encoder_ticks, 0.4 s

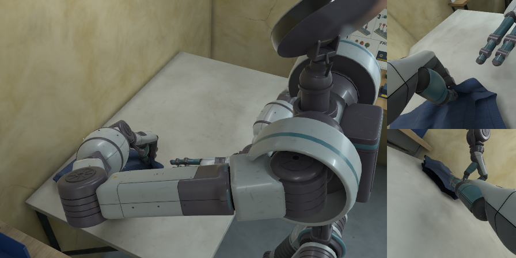R joints 37 60 -91 132 -40 -65 89, 399 -142 821, 44 2 -90, 86 29 43, 35, tips 72 128 92, 38 177 119, 7 190 125. L joints 89 24 -108 88 111 -35 -49, 609 -114 879, 0 -5 -100, 10 99 -5, 2, tips 21 -44 154, 29 -67 156, 6 -66 155. Torso joints 556. Base. Camera -29 789 1989, 33 -68 -66, -90 -43 -1
2467,2733,1011,3551,1594,1308,3062,35,72,128,92,38,177,119,7,190,125,3055,2318,821,3047,3310,1650,1492,2,21,-44,154,29,-67,156,6,-66,155,556,0,0,2048

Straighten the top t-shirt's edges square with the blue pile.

2467,2733,1011,3551,1594,1308,3062,35,72,128,92,37,177,120,6,190,126,3040,2330,834,3043,3324,1646,1464,0,23,-68,146,29,-51,149,7,-60,152,556,0,0,2048
